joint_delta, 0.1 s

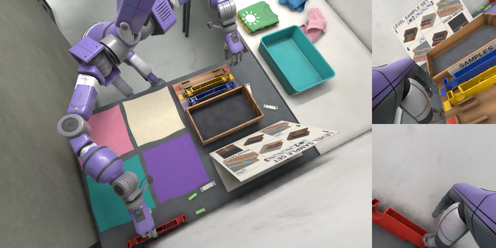R joints 142 63 -105 63 -126 38 -130, 726 -559 83, 39 -21 -90, 79 -42 44, 21, tips 15 21 124, 15 72 126, 6 43 74, -10 40 66. L joints -13 107 69 116 91 -57 22, 545 245 118, 12 -5 -99, -91 40 -13, 30, tips 15 -24 124, 21 -70 125, 5 -69 126, -12 -69 122. Torso joints 211. Base. Camera 717 -390 933, -16 27 -95, 79 61 4

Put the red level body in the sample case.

R499499500499500500501501t500500500i500500500m500500499r500500499 L483474526434529466423499t500500500i500500500m500500500r500500500 B500500500
